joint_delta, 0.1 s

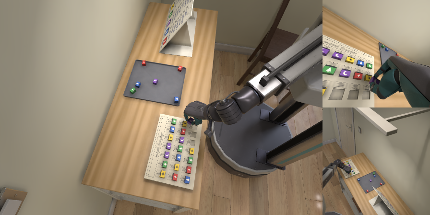R joints -52 76 56 -39 -68 83, 482 382 74, 0 -2 -100, 94 -33 1, 0, tips 15 34 121, 15 64 122, 7 33 70, -7 29 65, -16 31 57. Torso joints 705. Base. Camera 496 779 855, 14 -47 -87, -95 -31 1

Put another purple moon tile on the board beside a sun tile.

R471498504513543451500t502514495i502486496m500500500r500500499l500500501 B500500500
